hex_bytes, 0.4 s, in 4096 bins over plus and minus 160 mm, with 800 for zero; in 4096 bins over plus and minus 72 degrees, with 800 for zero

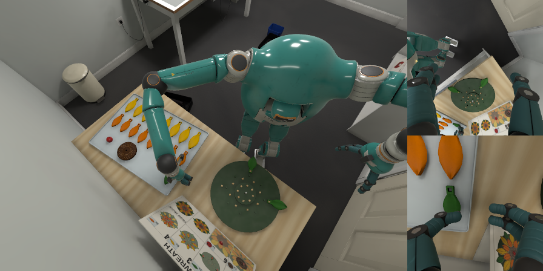R -160 876 195, 0 100 0, 93 0 -38, 43, tips 0 -31 129, 12 30 130, -12 29 131. L 476 652 173, 1 100 0, 13 0 -99, 126, tips 0 75 145, 12 -74 147, -12 -74 147. Base. Camera 1711, -4 90 43, 100 5 0

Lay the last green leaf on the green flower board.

7985878BD80C8068CFA8F800800800800800800800800800800800800800800800000800800800800800800800800800800800800
